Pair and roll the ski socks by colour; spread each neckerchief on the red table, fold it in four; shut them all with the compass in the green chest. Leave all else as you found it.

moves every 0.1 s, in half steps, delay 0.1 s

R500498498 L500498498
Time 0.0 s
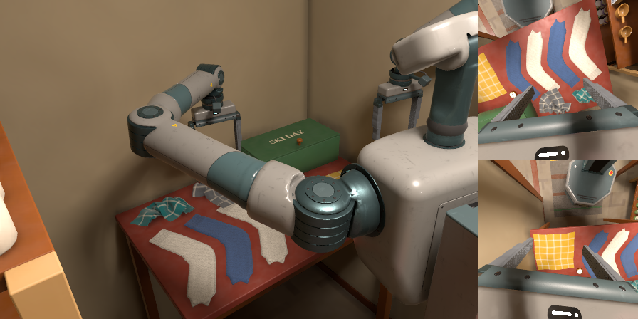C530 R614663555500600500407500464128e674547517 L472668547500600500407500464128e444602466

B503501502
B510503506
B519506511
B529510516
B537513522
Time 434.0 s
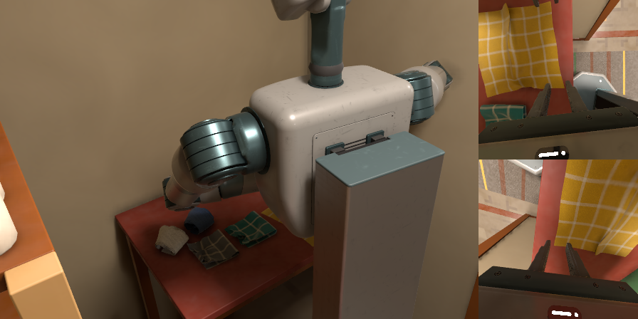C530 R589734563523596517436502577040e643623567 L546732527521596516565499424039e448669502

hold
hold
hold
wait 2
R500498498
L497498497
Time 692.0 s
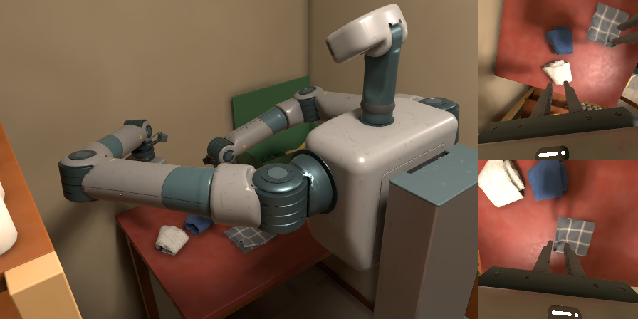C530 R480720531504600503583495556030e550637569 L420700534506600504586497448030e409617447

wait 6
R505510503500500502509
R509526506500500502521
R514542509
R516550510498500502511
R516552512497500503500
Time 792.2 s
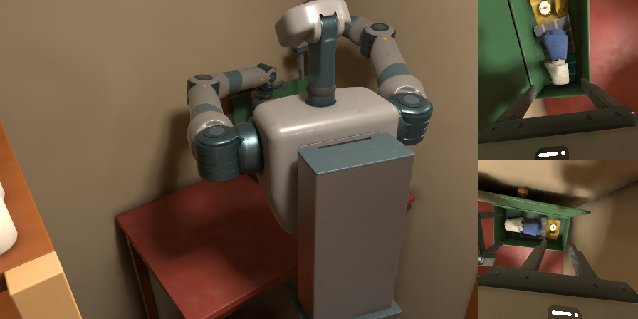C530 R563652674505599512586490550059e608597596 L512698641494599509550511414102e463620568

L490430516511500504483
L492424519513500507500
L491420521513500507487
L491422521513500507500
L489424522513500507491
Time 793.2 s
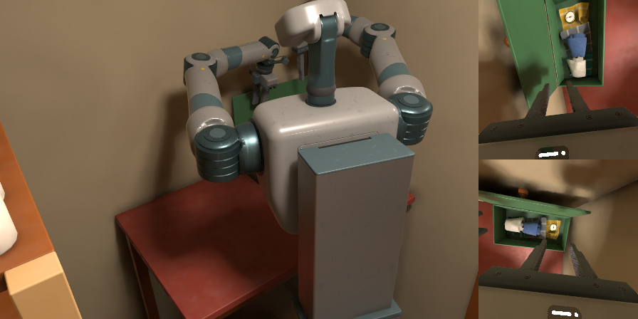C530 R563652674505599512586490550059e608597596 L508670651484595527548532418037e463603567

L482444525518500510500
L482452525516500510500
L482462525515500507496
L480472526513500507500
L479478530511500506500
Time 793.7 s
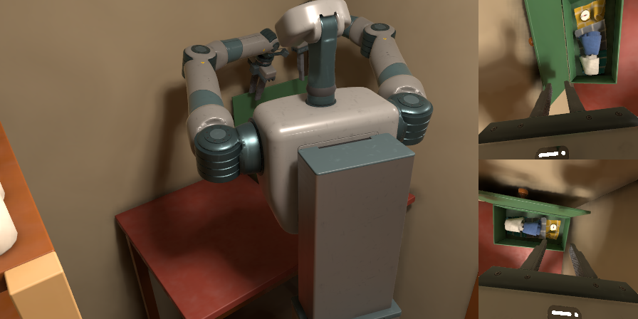C530 R563652674505599512586490550059e607597596 L505660656477590538545544423033e463596566

L479484532509500506500
L479486532507500504500
L480490528507500504500
L481492522
hold
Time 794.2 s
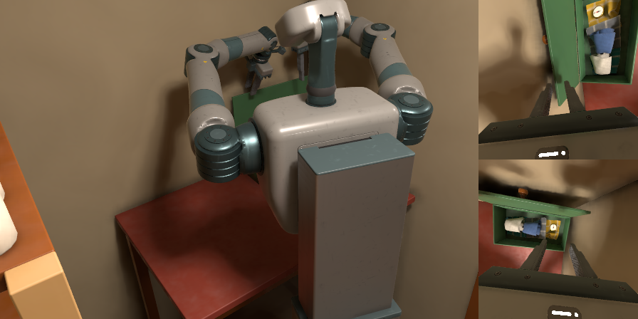C530 R563652674505599512586490550059e607597596 L501657663474587543544550425033e465596566

L493496505
L498496500502500500500
L498498498
hold
hold
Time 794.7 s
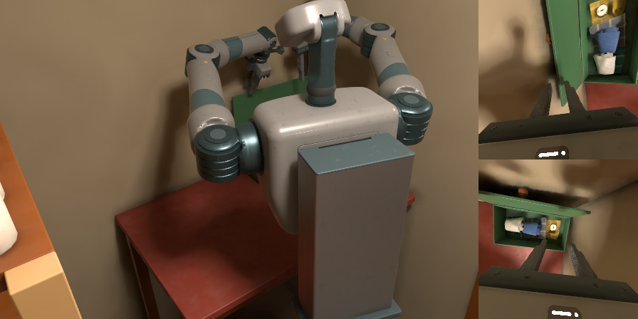C530 R563652674505599512586490550059e608597596 L500657665474586544543551426033e466596566

L496502499
L493508503500500500497
L493514505
L493518505
L495522503
L496524501
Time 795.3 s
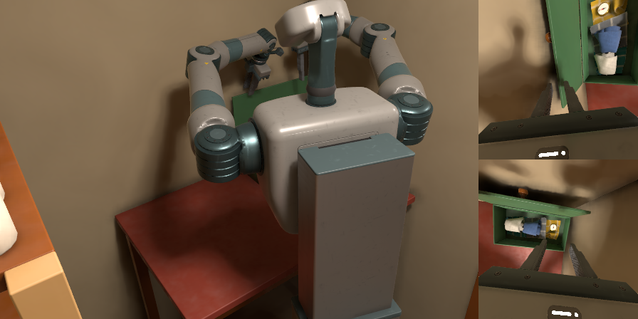C530 R563652674505599512586490550059e608597596 L499659666474586544544551426030e466598567

L498528500
L498528498
L498528498
L497522497
L497514497
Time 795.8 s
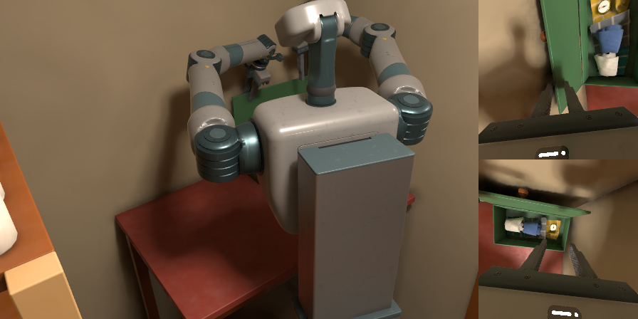C530 R563652674505599512586490550059e608597596 L499665667474586544543551426030e466601567

hold
hold
hold
L500498492
L502498490500500500497
L503498486
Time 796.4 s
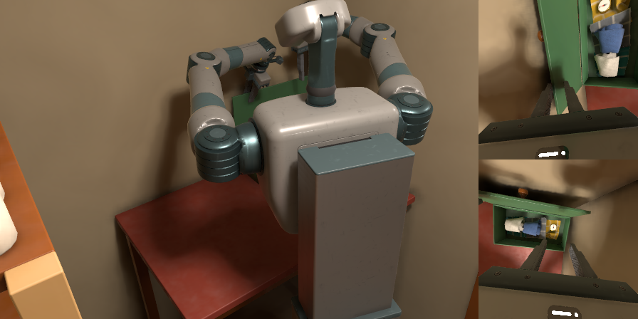C530 R563652674505599512586490550059e608597596 L499667667474586544543551426030e466602568

L505498485
L506500483
L506500483
L509502477
L512502474502500500500e495494497
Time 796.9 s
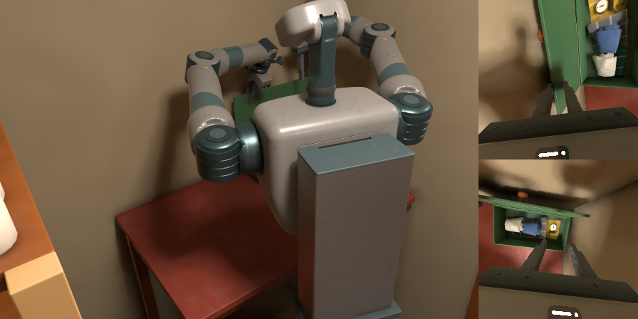C530 R563652674505599512586490550059e608597596 L500667665474586544543551426027e465602567

L515504468
L516504465504500501500
L518504463
L518506463504500501500
L515504467
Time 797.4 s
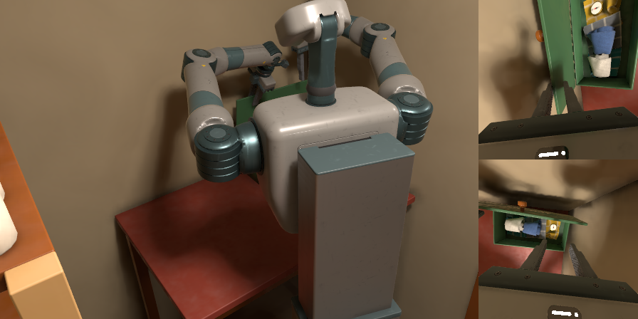C530 R563652674505599512586490550059e608597596 L503668659473585546543553427027e462599567

L513504470502500502500
L509502479
hold
hold
L499498496
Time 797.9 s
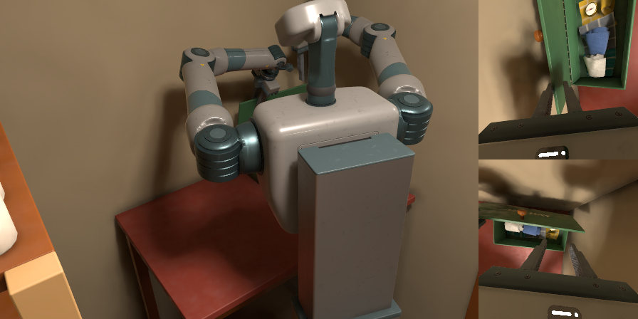C530 R563652674505599512586490550059e608597596 L506669654472584547542555428027e462598566

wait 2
L503502488502500500500
L509508477504500501497
L515514468
L518516463505500503500
L519518461
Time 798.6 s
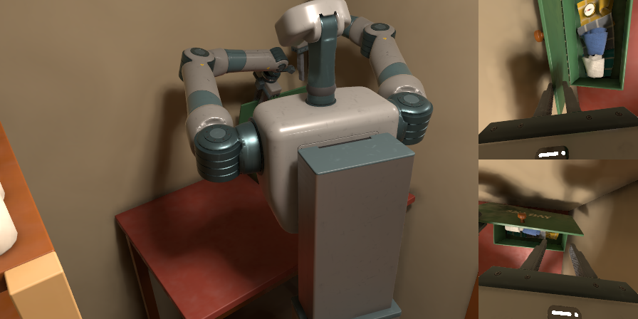C530 R563652674505599512586490550059e608597596 L508670652472583548542556428024e461598566

L520520457505500503500
L519522459505500503500
L519524459505500503500
L518524463505500503500
L518524465505500503500
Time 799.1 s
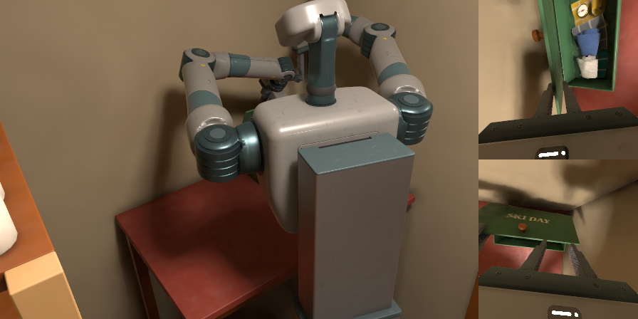C530 R563652674505599512586490550059e608597596 L512675644470580551540560431024e462599566

L515524467505500503500
L515526467505500503503
L515528468507500504500
L515528470507500504500
L512528472507500504500
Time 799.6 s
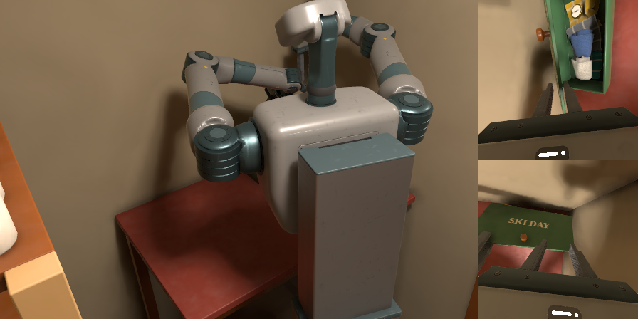C530 R563652674505599512586490550059e607597596 L516681638468577555539563433027e464601567

L512530474505500503503
L512532474507500504500
L511534476507500504500
L511536478507500504500
L509538477507500504503
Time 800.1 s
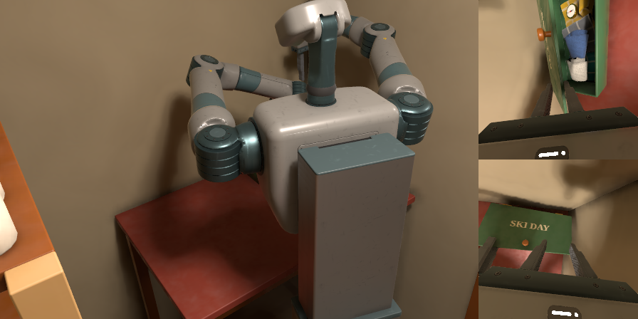C530 R563652674505599512586490550059e607597596 L518687633466573559537568437030e467605568

L509540479507500504500
L509538479507500504500
L506532483505500503500
L505524485505500503500
L503516488
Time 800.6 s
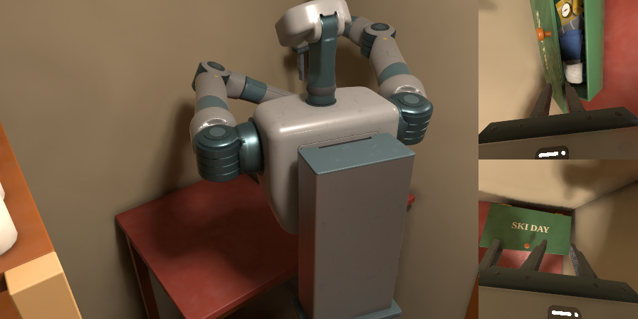C530 R563652674505599512586490550059e607597596 L521695629464569562535572440033e471611569

hold
hold
L498498498
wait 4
L498498500
hold
hold
L498506498502500500503
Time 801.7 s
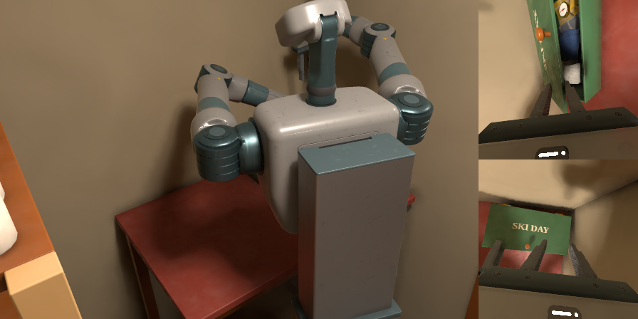C530 R563652674505599512586490550059e607597596 L521698628463568563534573441033e472613569

L501514496504500501505
L502524492505500503500e518518502
L502530490507500504500
L503530488
L503528488505500503500
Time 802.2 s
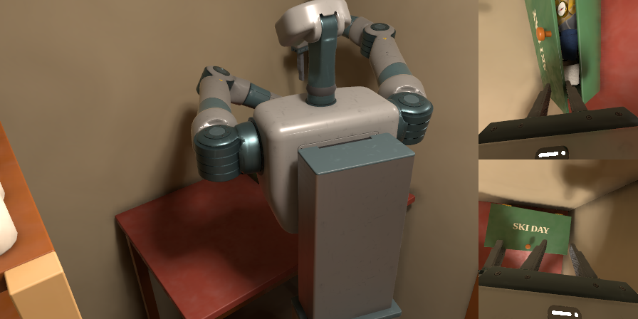C530 R563652674505599512586490550059e607597596 L522701628462566565533575443039e474615570

L502522490
L502520490
L502516490
L502512490
L504506491
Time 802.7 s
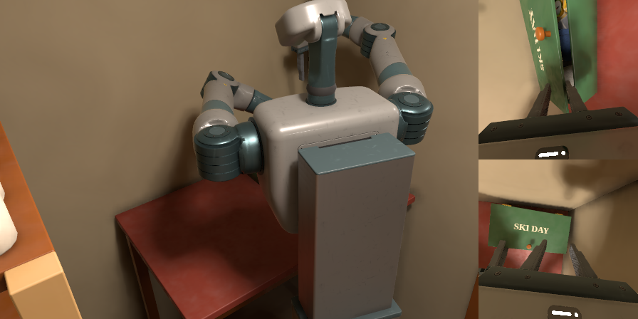C530 R563652674505599512586490550059e607597596 L522707626461564566532577444039e476619570

L504502489
L504500489
L504500489
L503500488
L502502490
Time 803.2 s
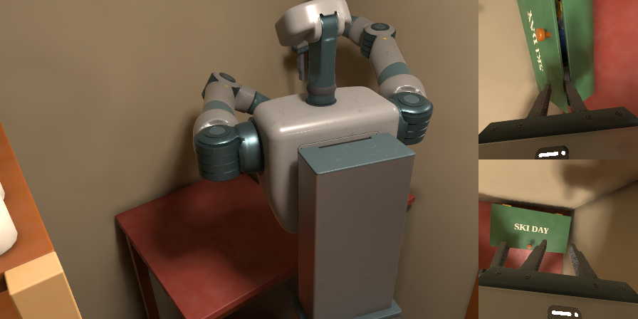C530 R563652674505599512586490550059e607597596 L523708625461564566532577444039e477620570

L502502490
L502504492
L502504492
L501504494
L502504492
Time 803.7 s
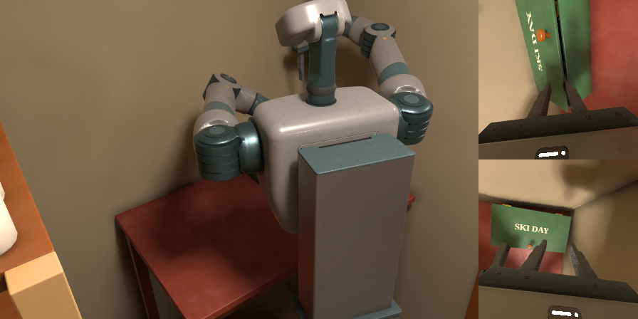C530 R563652674505599512586490550059e607597596 L524709624461564566532577444039e478621570

L502504492
L503502488
L505500485
L508500483
L508500483
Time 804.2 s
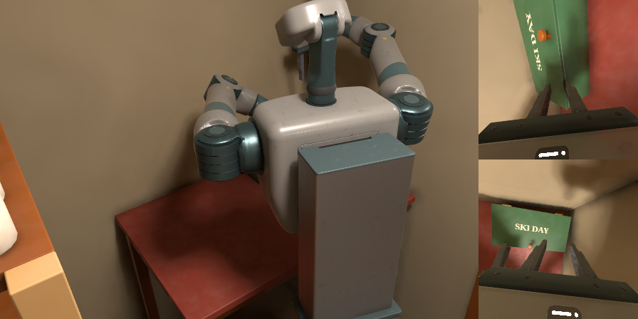C530 R563652674505599512586490550059e607597596 L525710622461564566532577444038e479622570

hold
hold
L499498496
hold
hold
L501492486498500498507
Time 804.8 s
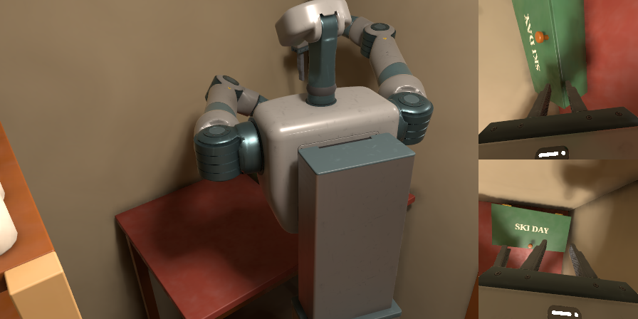C530 R563652674505599512586490550059e607597596 L526711620461564566532577444038e480623570

L504486474497500497514
L506478462495500495500
L505474456493498494508
L504470454491498494500
L500468453489498494508
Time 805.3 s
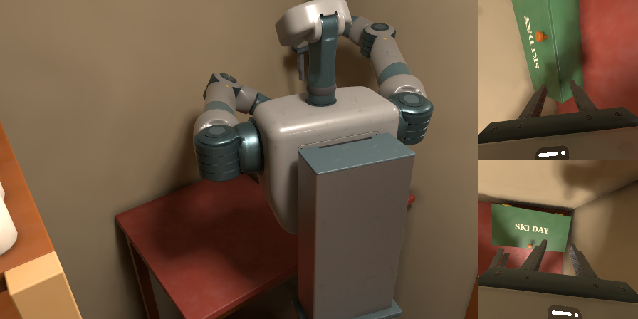C530 R563652674505599512586490550059e607597596 L527707615463567564534574442060e478621570

L492462453488498491500
L484456451486498489508
L472448449483498486500
L463442445481496486508
L455438443479496485500e413450485
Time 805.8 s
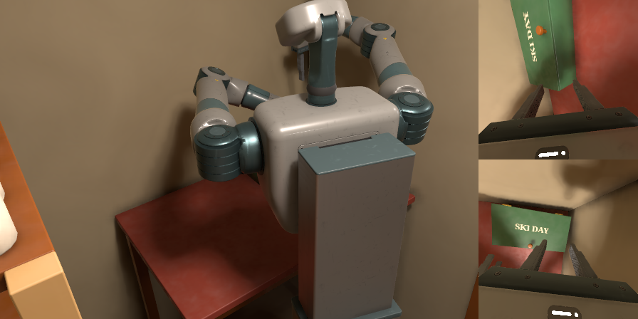C530 R563652674505599512586490550059e607597596 L525699605468576557540565436085e470615569

L450436440477496483506e404452479
L447438443475496482500e401454475
L444440447477494485504
L442444455476494487500
L442448457478494487504
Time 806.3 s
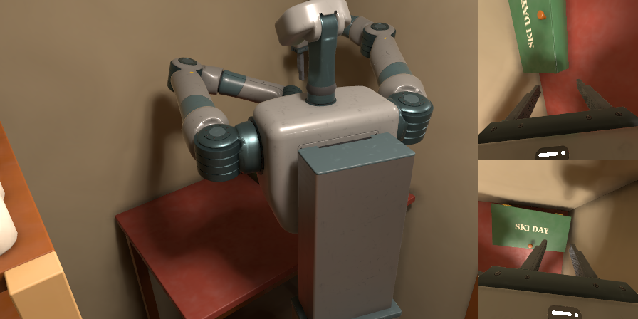C530 R563652674505599512586490550059e607597596 L515687594476587543549549428094e451605565

L441450459478494489500
L443452459480496489500
L448458464481496492500
L457466470485496493500
L472478480489496496500
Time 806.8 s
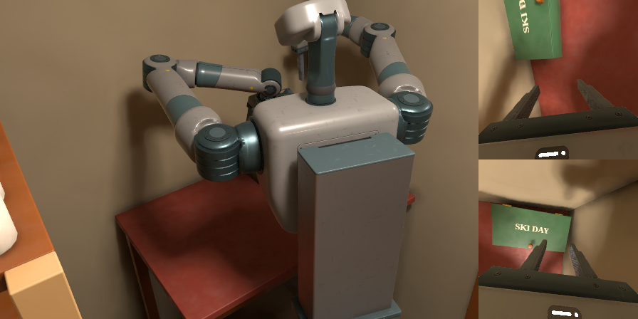C530 R563652674505599512586490550059e608597596 L503677586482594529555535424098e434599558

L486488489494498499503
L495494495
hold
hold
hold
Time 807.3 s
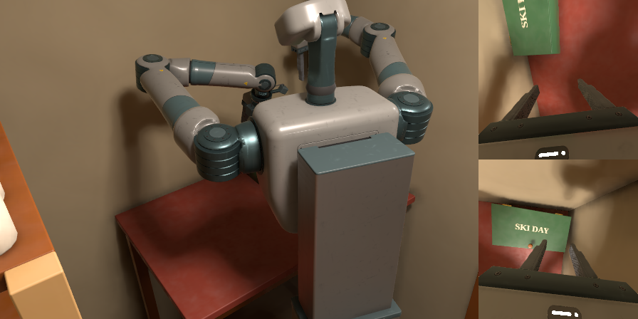C530 R563652674505599512586490550059e608597596 L501675585483595526556531423101e430598555

hold
hold
hold
hold
hold
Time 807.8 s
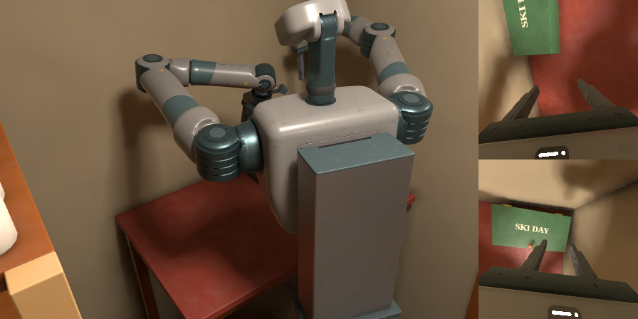C530 R563652674505599512586490550059e608597596 L501675585483595526556531423101e430598555

hold
hold
hold
hold
hold
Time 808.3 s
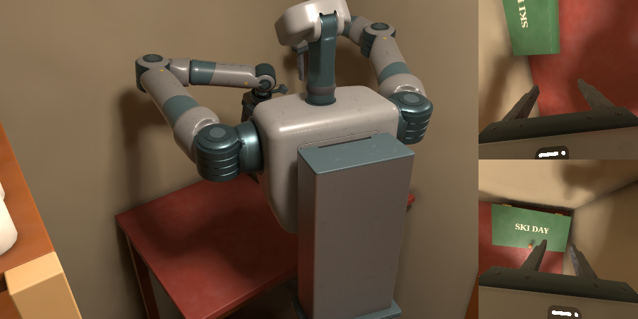C530 R563652674505599512586490550059e608597596 L501675585483595526556531423101e430598555

done
